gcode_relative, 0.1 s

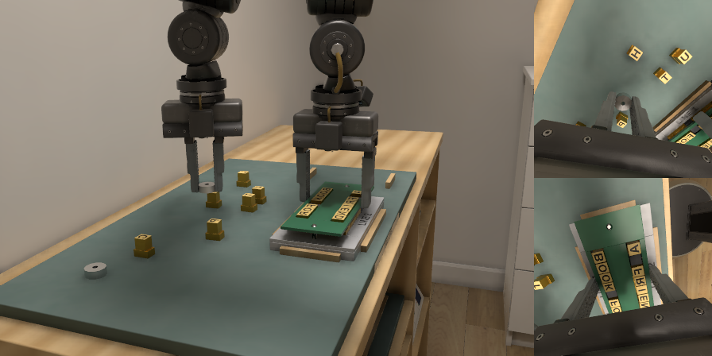R 406 14 59, 0 -1 -100, -100 -7 0, 79. L 583 76 77, 0 1 -100, -89 -46 -1, 23. Base. Camera 165 732 307, 42 -86 -28, -90 -43 -3

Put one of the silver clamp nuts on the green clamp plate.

T1 G91 G1 X-0.4 Y0.0 Z-1.8 A0.0 B0.0 C0.0 S69.5
T2 G91 G1 X0.0 Y0.0 Z0.0 A0.0 B0.0 C0.0 S0.0
